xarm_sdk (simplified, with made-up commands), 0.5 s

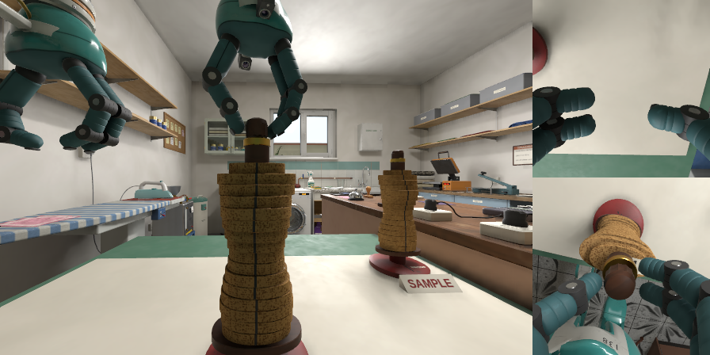R 416 4 298, 0 -2 -100, 32 -95 2, 30, tips 0 -24 145, 12 22 146, -12 23 147. L 409 230 263, -1 1 -100, 0 100 1, 38, tips 0 28 129, 12 -27 131, -12 -27 131. Base. Head -1 0. Camera 192 -2 233, 100 -2 0, -2 -100 0
right.set_servo_cartesian([415.9, 4.4, 298.1, 178.8, 0.4, 18.5])
right.set_gripper_position(201)
right.move_thumb(0.0, -24.5, 145.1)
right.move_index(11.5, 22.2, 146.3)
right.move_middle(-11.5, 22.5, 146.6)
left.set_servo_cartesian([409.4, 230.1, 263.4, 179.2, -0.6, 179.8])
left.set_gripper_position(255)
left.move_thumb(0.0, 28.2, 129.5)
left.move_index(11.5, -26.7, 130.7)
left.move_middle(-11.5, -26.6, 130.8)
base.move(0.0, 0.0, 0.0)
head.move(-1.1, 0.0)

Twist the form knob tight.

right.set_servo_cartesian([414.1, 4.8, 297.3, 179.3, 1.1, 54.1])
right.set_gripper_position(203)
right.move_thumb(0.0, -24.7, 145.1)
right.move_middle(-11.5, 22.9, 146.6)
left.set_gripper_position(254)
left.move_thumb(0.0, 28.1, 129.5)
left.move_index(11.5, -27.1, 130.6)
left.move_middle(-11.5, -26.7, 130.7)
base.move(0.1, 0.1, 0.0)
head.move(-1.1, -0.1)
